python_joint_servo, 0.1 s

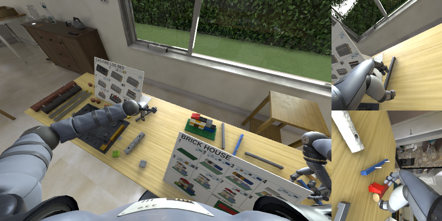R joints -6 78 -25 75 77 -108 121, 178 -596 60, -38 48 -79, -81 -59 3, 50, tips 15 14 124, 24 79 126, 6 79 125, -10 40 66, -22 39 60. L joints 53 38 -77 100 28 -64 62, 564 132 78, 0 0 -100, -99 11 0, 54, tips 15 -12 124, 24 -81 126, 6 -81 125, -10 -40 66, -21 -39 60. Torso joints 751. Base. Head 0 52. Camera 126 0 676, 62 0 -78, 0 -100 0
right.servo_j([-0.106, 1.356, -0.437, 1.304, 1.346, -1.893, 2.107])
right.gripper.move(0.050)
right.move_thumb(0.015, 0.014, 0.124)
right.move_index(0.024, 0.079, 0.126)
right.move_middle(0.006, 0.079, 0.125)
right.move_ring(-0.010, 0.040, 0.066)
right.move_little(-0.022, 0.039, 0.060)
left.servo_j([0.923, 0.669, -1.335, 1.740, 0.483, -1.115, 1.086])
left.gripper.move(0.054)
left.move_thumb(0.015, -0.012, 0.124)
left.move_index(0.024, -0.081, 0.126)
left.move_middle(0.006, -0.081, 0.125)
left.move_ring(-0.010, -0.040, 0.066)
left.move_little(-0.021, -0.039, 0.060)
torso.move(0.751)
base.move(0.000, 0.000, 0.000)
head.move(0.001, 0.900)

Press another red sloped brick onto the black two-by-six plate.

right.servo_j([-0.103, 1.347, -0.426, 1.260, 1.378, -1.905, 2.119])
right.move_index(0.024, 0.080, 0.126)
right.move_little(-0.021, 0.039, 0.060)
left.move_index(0.024, -0.082, 0.126)
left.move_ring(-0.010, -0.041, 0.065)
left.move_little(-0.021, -0.040, 0.060)
